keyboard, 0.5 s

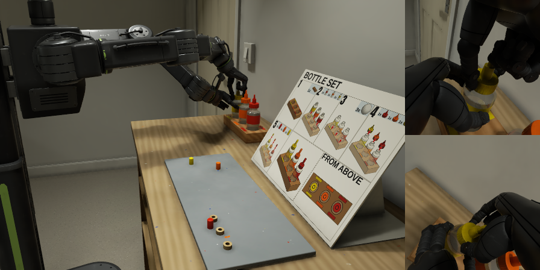R 132 287 1275, 0 100 1, 97 0 23, 14, tips 9 23 104, 14 61 105, 6 39 54, -8 36 47, -18 35 43. L 132 326 1271, 82 57 2, 4 -1 -100, 39, tips 13 -15 104, 20 -66 106, 7 -67 106, -9 -36 47, -18 -35 42. Base. Camera 406, 0 33 94, 100 0 0

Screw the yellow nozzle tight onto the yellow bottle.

R> a1 w1 e3 x14 L> x15
